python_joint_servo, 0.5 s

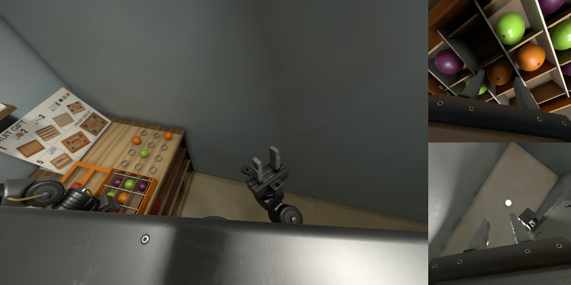R joints -21 -1 -8 129 -34 53 -6, 285 -109 482, 18 30 94, -56 82 -15, 40. L joints 49 83 -111 122 -35 -32 -32, 195 476 72, -1 0 -100, 58 -82 0, 57. Torso joints 898. Base. Camera 121 4 781, 56 3 -83, 5 -100 0
right.servo_j([-0.360, -0.024, -0.146, 2.250, -0.599, 0.926, -0.102])
right.gripper.move(0.040)
left.servo_j([0.860, 1.449, -1.931, 2.122, -0.607, -0.553, -0.560])
left.gripper.move(0.057)
torso.move(0.898)
base.move(0.000, 0.000, 0.000)

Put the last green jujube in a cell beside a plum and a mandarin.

right.servo_j([-0.357, -0.025, -0.145, 2.248, -0.598, 0.924, -0.099])
left.servo_j([1.002, 1.464, -1.846, 2.185, -0.866, -0.496, -0.412])
left.gripper.move(0.055)
